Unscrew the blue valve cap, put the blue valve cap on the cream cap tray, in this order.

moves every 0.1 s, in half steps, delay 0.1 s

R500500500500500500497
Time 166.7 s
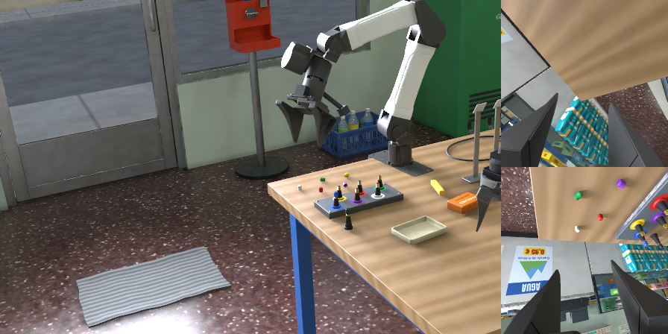C522 R525647646464581454572493431075 L597645505456589486580531449075

R503500492499502498500
R505498479500506496495
R507498465499516489500
R507496453500526482494
R507494440498538474500
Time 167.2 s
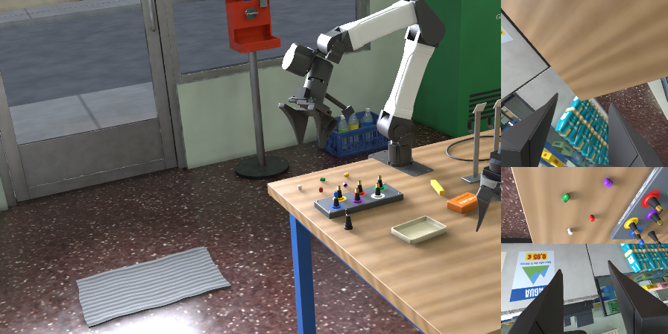C522 R527647641467583456566488426061 L597645505456589486580531449075

R510494429497550468494
R516498422497562463500
R520502417498574458493
R521506419501582454500
R521508424504590455494
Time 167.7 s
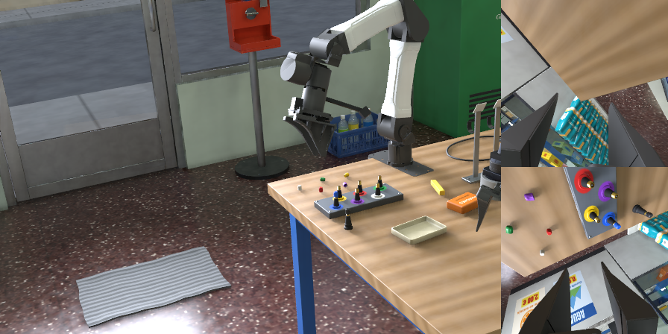C522 R531647623475591468516472405048 L597645505456589486580531449075

R521510428506596456500
R519514433510598459496
R514516441513596464500
R513516451517590471496
R512516462516580478500
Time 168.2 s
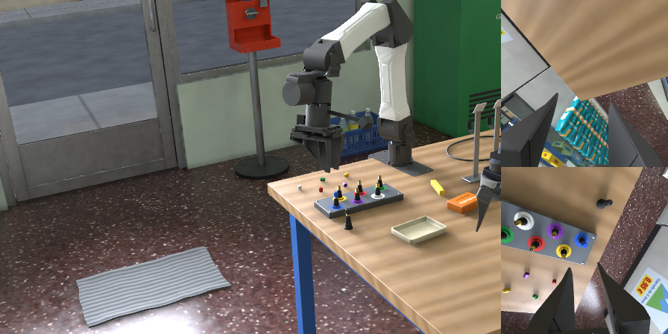C522 R536650606493599491428488432034 L597645505456589486580531449075

R508516473516568483500
R506512486512546489500
R501506493
R499502498504506498500
hold
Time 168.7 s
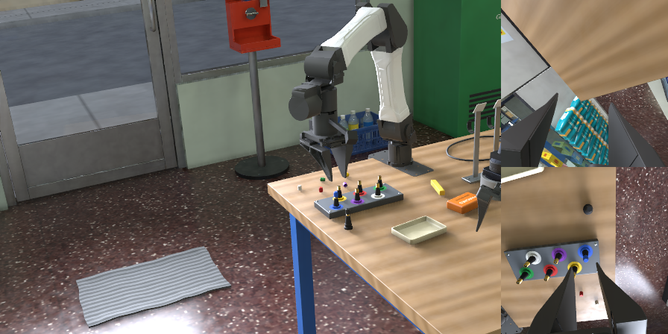C522 R538652602500600499409500459034 L597645505456589486580531449075

hold
R497508499503502501500
R495516503504502500500
R496526505506502499500
R498536505505502497500
R497542508505504497500
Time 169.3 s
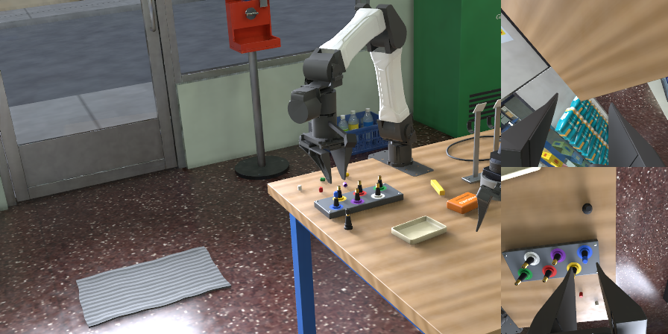C522 R537655602501600500408501460034 L597645505456589486580531449075

R498546505506502499500
R497544506
R497540506
R498532505
hold
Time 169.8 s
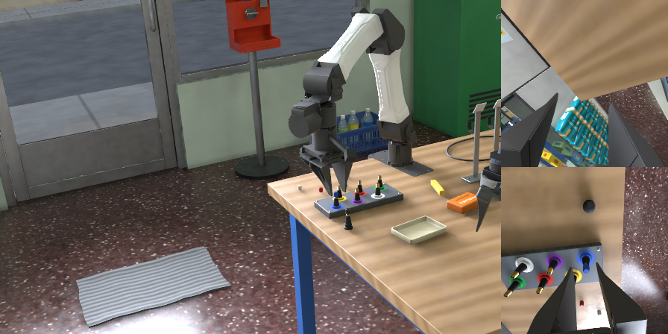C522 R537662603501600502408502460034 L597645505456589486580531449075

hold
hold
R494510505504502498487
R492510506504502498474
hold
R496504505
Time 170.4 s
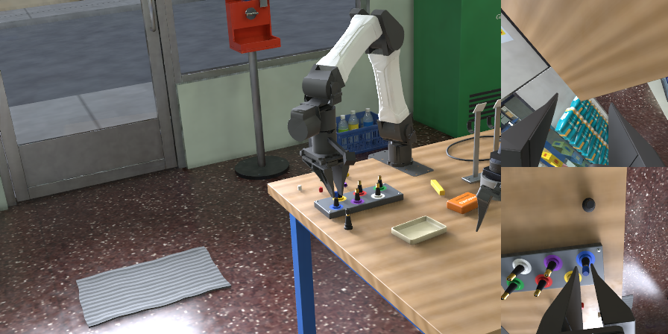C522 R537664603501600502408502461010 L597645505456589486580531449075

hold
R496504505502494499497
R496502505502466499506
R497502504502434499500
R496498502501402497500
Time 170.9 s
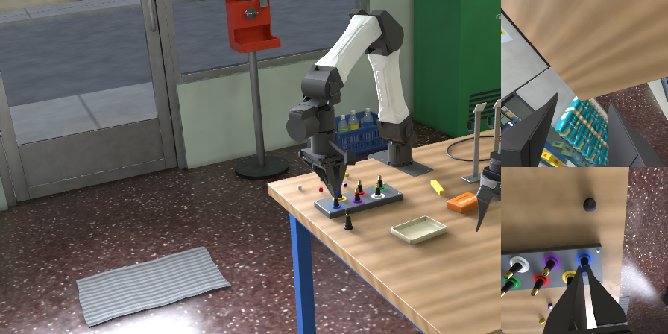C522 R537664603501600502412502453009 L597645505456589486580531449075

R498496501500382496500
R496494502500374496500
R495494503499372498500
R492494502499372498500
R491494500499372498500
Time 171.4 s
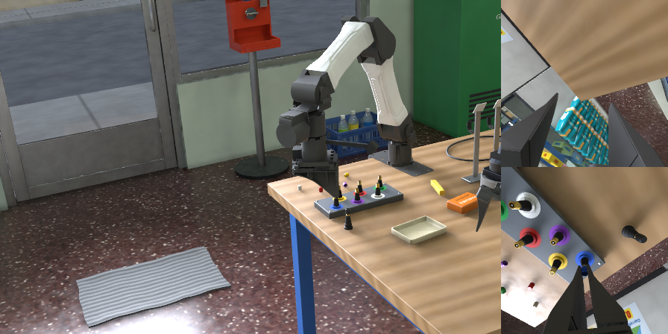C522 R538663603502600502491503400009 L597645505456589486580531449075

R489494501499372498500
R488494499497370499500
R488496499496370502500
R487494498496372502500
R490494498496370500500
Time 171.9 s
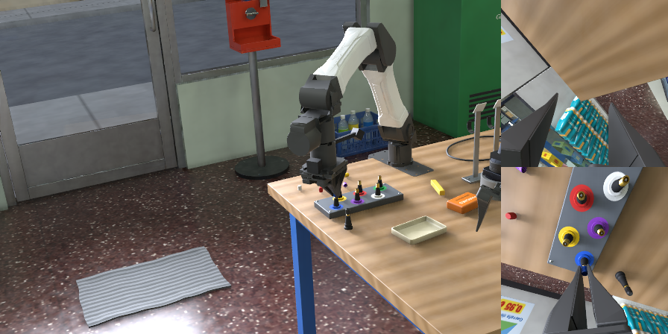C522 R538663604503600503585499447009 L597645505456589486580531449075

R489492497496370500500
R489490497494370501500
R491486496494370501500
R491486496492372502500
R492484493492374502500
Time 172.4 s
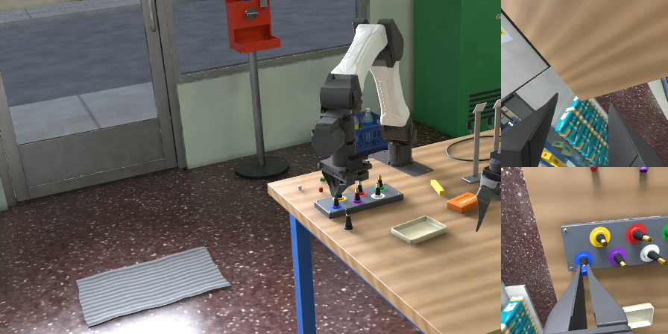C522 R537663604504600505584494554009 L597645505456589486580531449075

R492484493492388502500
R495482494492404502500
R496482493493440504500
hold
hold
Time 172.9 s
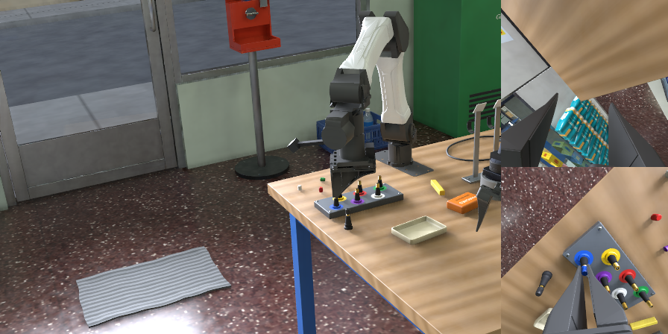C522 R537663604504600506515494599009 L597645505456589486580531449075

hold
R498488496494496505516
R497494499494502505500
R497496499496532505500
R499496498498566505500
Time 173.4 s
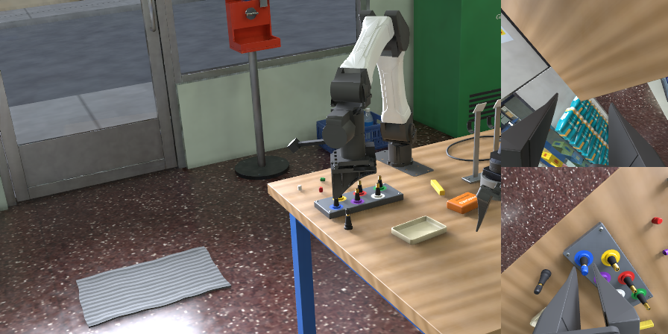C522 R537663604503600505514495599025 L597645505456589486580531449075

R497494495499598507500
R498498492501616506500
R500502496502624504500
R501502497504626503500
R497500499504628503500
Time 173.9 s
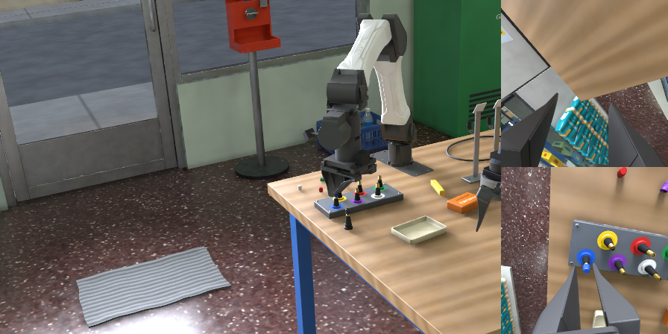C522 R537662604501600502582498556025 L597645505456589486580531449075

R496498500504630503500
R496500500504632503500
R496502500504630503500
R496504500504628503500
R498502501504628503500
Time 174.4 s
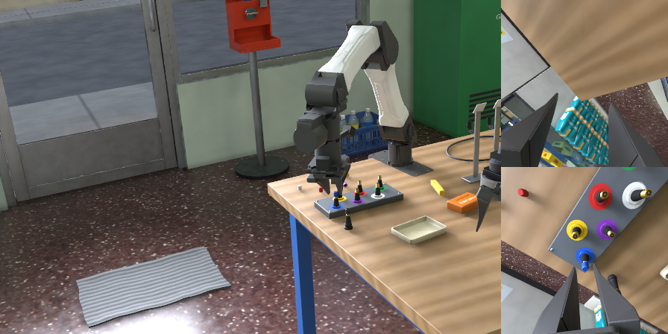C522 R537662604501600502581500441025 L597645505456589486580531449075

R498502501504628503500
R502502504504628503500
R500498504503628505500
R497492504502628508500
R494490501502632508500
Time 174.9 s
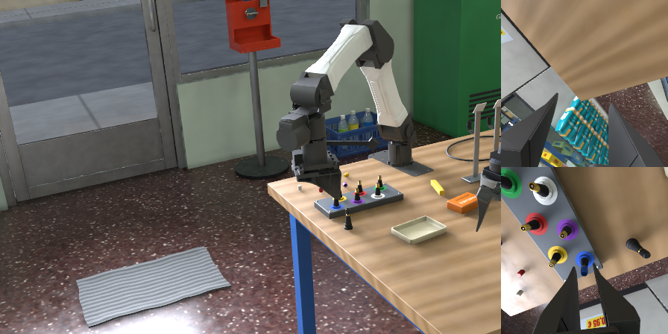C522 R537663603503600504483504401025 L597645505456589486580531449075

R494492501501628506500
R495496503501614506500
R496498505501594506500
R495496503500558504500
hold
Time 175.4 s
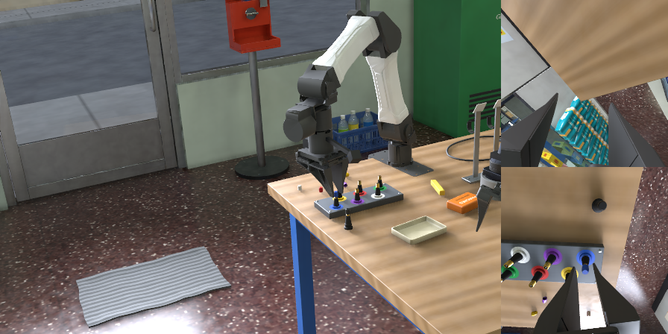C522 R537663603503600504410504456025 L597645505456589486580531449075

hold
hold
R500496500497502504483
hold
hold
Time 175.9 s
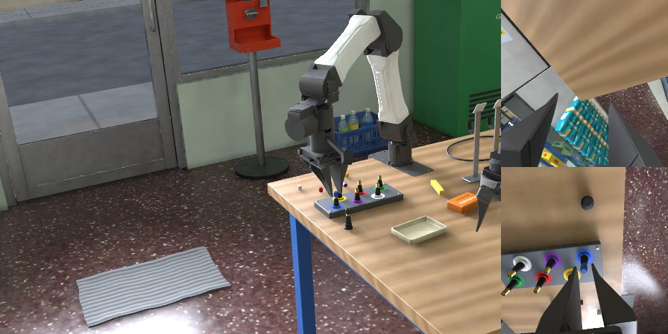C522 R537663603503600504408504460011 L597645505456589486580531449075

hold
R500496500499482503500
R500496500498450501497
R499496498497414499500
R503498496498390496500
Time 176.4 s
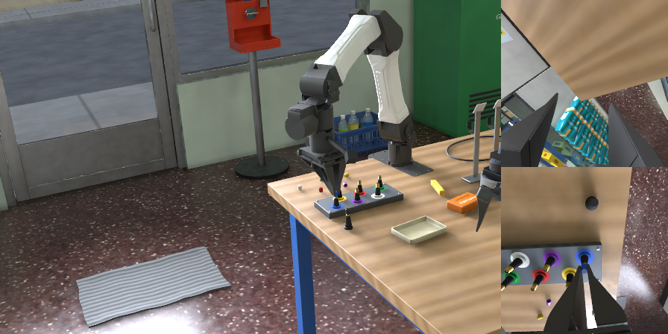C522 R537663604501600503415503448009 L597645505456589486580531449075

R502498499498376496500
R500498500500372496500
R498498501500372496500
R498498501500372496500
R496498502500372496500
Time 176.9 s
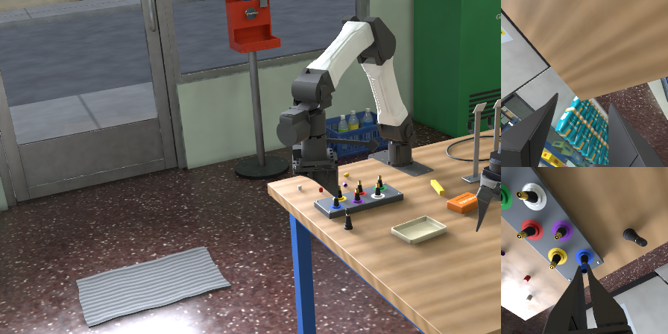C522 R537662603501600502502502400009 L597645505456589486580531449075

R496498502501370497500
R495498503501370497500
R495498503499372498500
R494498501499370498500
R495496503499370498500
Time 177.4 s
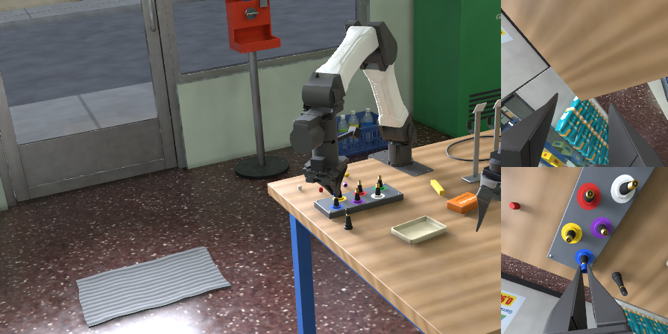C522 R538662603503600502594498467009 L597645505456589486580531449075

R495494503497368499500
R494492501497370499500
R494490501496370500500
R496486500496370500500
R496486497494378501500
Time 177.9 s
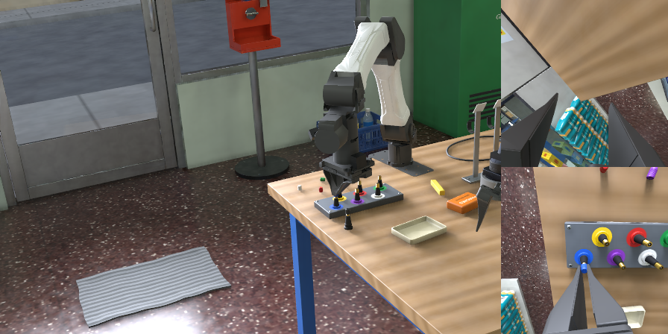C522 R537662604503600504571495571009 L597645505456589486580531449075

R496486497494394501500
R498484496494424501500
R500484496495460503500
R498484496496486505500
R498484496
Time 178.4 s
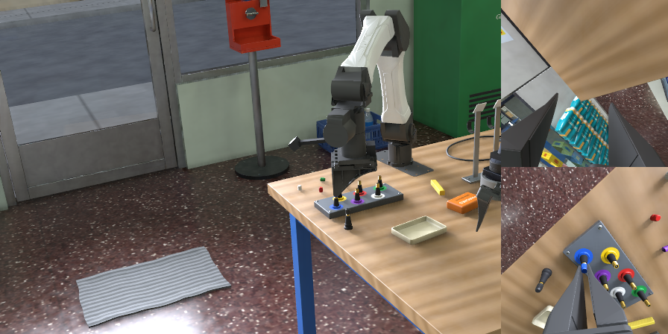C522 R537662604503600505514495599009 L597645505456589486580531449075

hold
R498488496495498503516
R497496499
R499500498496516505500
R499498498497548506500
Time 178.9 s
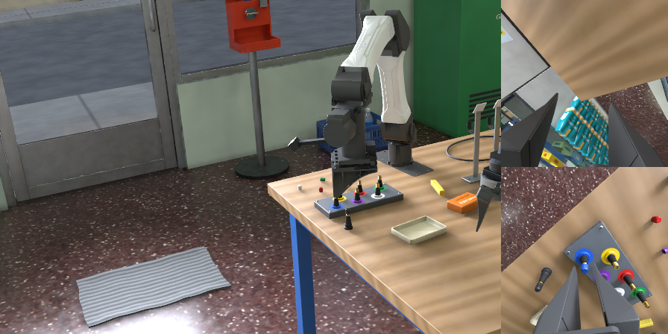C522 R537663604503600505513495599025 L597645505456589486580531449075

R497494499498584505500
R496496493500608504500
R498500492502622504500
R502502495504628503500
R501502497504630503500
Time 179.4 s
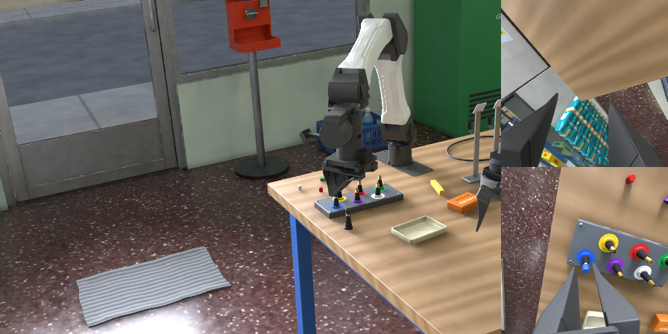C522 R537662604501600502575497566025 L597645505456589486580531449075

R497502499505632504500
R497502499504630503500
R497500499502628504500
R496500500502630504500
R496502500504630503500
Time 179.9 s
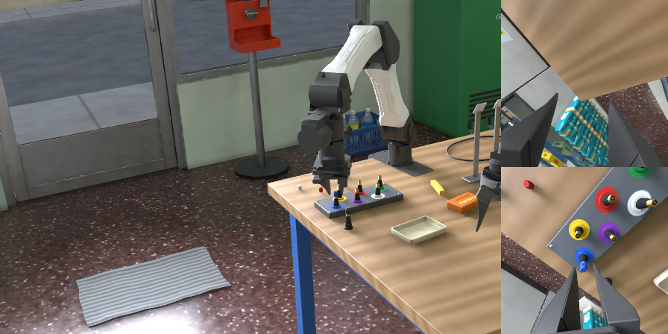C522 R537662604501600502587500451025 L597645505456589486580531449075

R496504500504630503500
R498504501504630503500
R501504506504628503500
R500496504503628505500
R496492502502630508500
